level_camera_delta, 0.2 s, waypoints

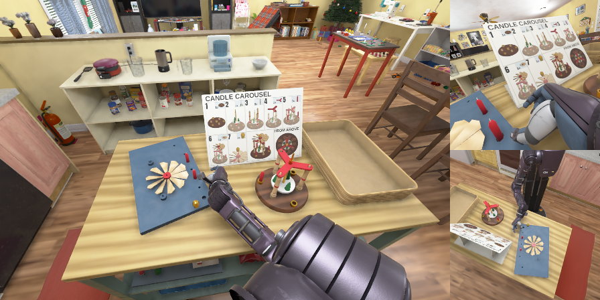R -67 568 453, -62 60 50, 62 -1 78, 27, tips 12 12 104, 12 66 106, 5 37 62, -8 34 56, -18 33 50. Base. Head -43 44. Camera 641, 0 70 72, 100 0 0

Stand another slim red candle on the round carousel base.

R482500499500490501501t500500500i500500500m500500500r500500500l500500500 B500500500
